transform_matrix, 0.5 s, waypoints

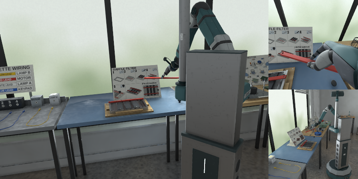R 284 549 217, -26 58 -77, 91 41 1, 5, tips 16 32 124, 16 59 126, 6 45 65. Base. Camera -1007 -352 573, 70 66 -27, 67 -74 -6
matrix: -0.318 0.912 -0.257 0.284 0.700 0.409 0.585 0.549 0.639 0.006 -0.769 0.217; gripper: 0.005; thumb: 0.016 0.032 0.124; index: 0.016 0.059 0.126; middle: 0.006 0.045 0.065
base: 0.000 0.000 0.000

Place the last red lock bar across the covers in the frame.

matrix: -0.459 0.811 -0.363 0.173 0.616 0.584 0.528 0.591 0.640 0.019 -0.768 0.168; gripper: 0.000; thumb: 0.018 0.043 0.121; index: 0.018 0.048 0.122; middle: 0.006 0.045 0.063
